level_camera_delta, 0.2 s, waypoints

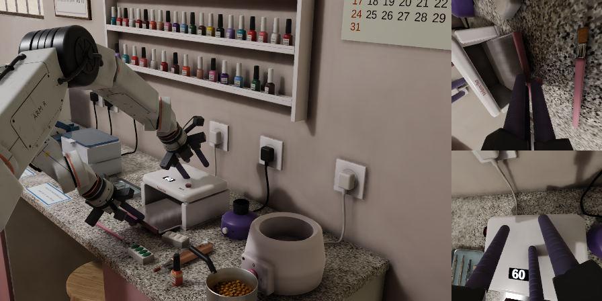R -87 487 1308, 33 78 54, 94 -32 -13, 60. L -230 579 1172, 52 71 48, -52 71 -48, 13. Camera 1410, 0 32 95, 100 -1 0

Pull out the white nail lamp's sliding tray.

R500520499498500501501 L472504476499500501499
